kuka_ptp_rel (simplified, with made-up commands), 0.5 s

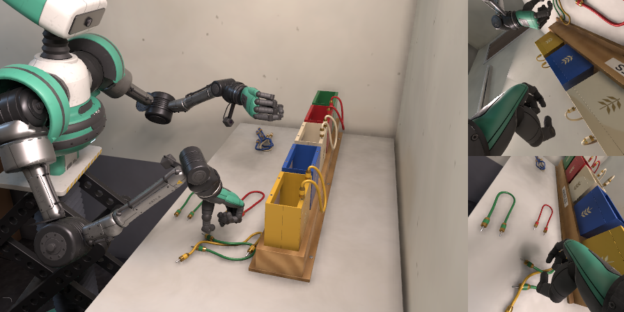R joints 25 23 -3 110 48 -101 -34, 472 -211 41, -7 -10 -99, 58 80 -12, 10, tips 18 29 106, 18 65 108, 7 43 74, -10 40 66, -22 39 59. L joints 40 37 -30 110 56 -31 -90, 629 87 231, 99 -9 -11, 9 100 0, 10, tips 18 -29 106, 17 -65 108, 6 -44 74, -10 -40 66, -21 -39 60. Torso joints 248. Base. Camera 588 -1080 641, -8 90 -42, 100 8 -1

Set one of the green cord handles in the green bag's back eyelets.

R: PTP_REL {A1 -3.52, A2 -0.57, A3 1.53, A4 1.84, A5 0.85, A6 2.49, A7 -0.97}
R: GRIP(10.3)
L: PTP_REL {A1 -0.03, A2 0.01, A3 0.03, A4 0.09, A5 -0.07, A6 -0.03, A7 0.06}
L: GRIP(10.7)
